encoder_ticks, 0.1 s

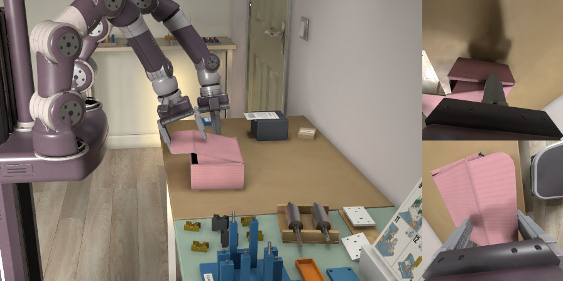R joints -41 5 39 102 -36 23 -14, 379 24 104, 34 -1 -94, -94 3 -34, 94. L joints -1 23 27 94 30 32 -114, 480 120 86, 13 -27 -95, 99 1 13, 0. Torso joints 608. Base. Camera 302 -1457 646, 9 93 -34, 100 -10 1
1577,2103,2495,3213,1634,2312,1887,94,2033,2308,2351,3119,2388,2414,753,0,608,0,0,2048

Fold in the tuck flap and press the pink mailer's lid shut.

1586,2091,2505,3189,1581,2317,1921,94,2027,2325,2356,3114,2382,2403,761,0,607,0,0,2048
